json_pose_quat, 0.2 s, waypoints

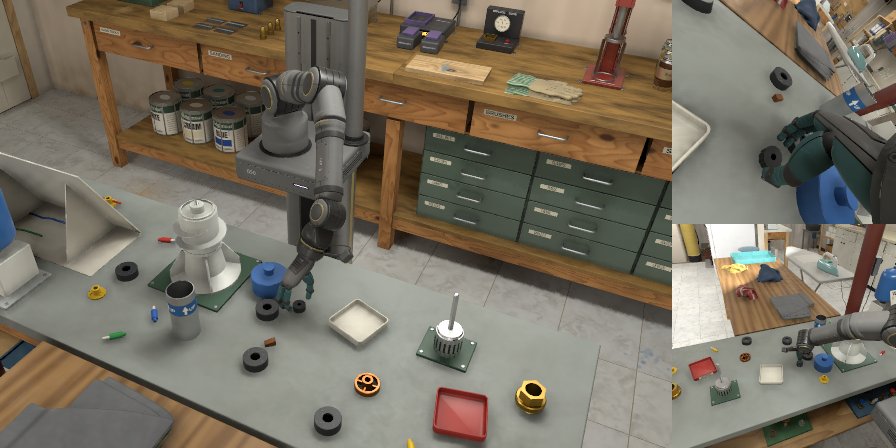R 509 286 32, -8 4 -100, 88 -46 -9, 41, tips 13 13 105, 20 67 105, 6 67 105. Base. Camera 1407 797 1014, -73 -34 -60, -44 90 2
{"arm": {"position": [0.509, 0.286, 0.032], "rotation": [0.037, -0.855, -0.517, 0.022], "gripper": 0.041, "thumb": [0.013, 0.013, 0.105], "index": [0.020, 0.067, 0.105], "middle": [0.006, 0.067, 0.105]}, "base": [0.000, 0.000, 0.000]}

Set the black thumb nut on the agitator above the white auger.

{"arm": {"position": [0.509, 0.287, 0.023], "rotation": [0.037, -0.855, -0.517, 0.021], "gripper": 0.040, "index": [0.020, 0.066, 0.105]}}
